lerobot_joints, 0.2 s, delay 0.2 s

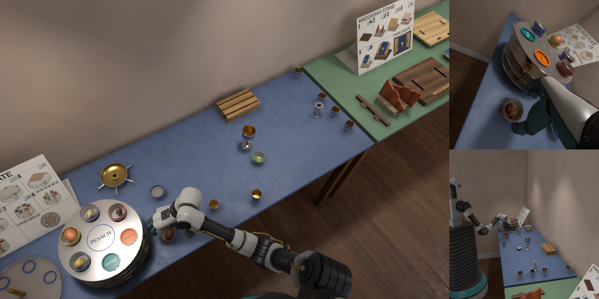R joints 21 17 101 34 -86 -24, 525 -262 77, 0 0 -100, 86 51 0, 71, tips 15 4 124, 21 90 125, 4 90 125, -13 91 122, -27 92 108. Torso joints 342. Base. Camera 217 35 1268, 16 -50 -85, -95 -33 2
{"j1.pos": 21.2, "j2.pos": 16.6, "j3.pos": 101.4, "j4.pos": 34.1, "j5.pos": -86.0, "j6.pos": -23.5, "grip.pos": 74, "thumb_x.pos": 14.7, "thumb_y.pos": 3.9, "thumb_z.pos": 124.3, "index_x.pos": 21.3, "index_y.pos": 90.4, "index_z.pos": 125.1, "middle_x.pos": 3.9, "middle_y.pos": 90.4, "middle_z.pos": 125.4, "ring_x.pos": -12.7, "ring_y.pos": 91.0, "ring_z.pos": 121.6, "little_x.pos": -27.4, "little_y.pos": 92.3, "little_z.pos": 108.1, "t1.pos": 342.0, "forward.pos": 0.0, "left.pos": 0.0, "turn_left.pos": 0.0}

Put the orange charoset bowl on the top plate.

{"j1.pos": 20.7, "j2.pos": 16.1, "j3.pos": 99.7, "j4.pos": 34.0, "j5.pos": -84.3, "j6.pos": -25.1, "grip.pos": 75, "thumb_x.pos": 14.8, "thumb_y.pos": 3.6, "thumb_z.pos": 124.3, "index_x.pos": 21.3, "index_y.pos": 90.6, "index_z.pos": 125.1, "middle_x.pos": 4.0, "middle_y.pos": 90.7, "middle_z.pos": 124.7, "ring_x.pos": -12.7, "ring_y.pos": 91.2, "ring_z.pos": 121.6, "little_x.pos": -27.4, "little_y.pos": 92.1, "little_z.pos": 108.3, "t1.pos": 342.0, "forward.pos": 0.0, "left.pos": 0.0, "turn_left.pos": 0.0}
